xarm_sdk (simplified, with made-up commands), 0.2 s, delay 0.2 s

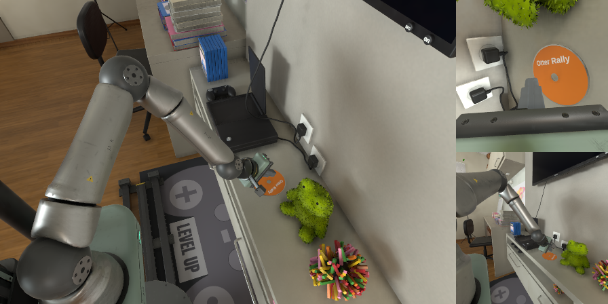R 582 264 55, 71 19 -68, -66 -17 -73, 0. Base. Camera 314 -261 854, 14 63 -76, 96 -26 -4
arm.set_servo_cartesian([581.5, 264.4, 54.8, -132.9, 0.3, -75.1])
arm.set_gripper_position(0)
base.move(0.0, 0.0, 0.0)

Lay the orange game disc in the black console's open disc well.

arm.set_servo_cartesian([587.9, 265.5, 18.8, -133.0, 0.2, -75.1])
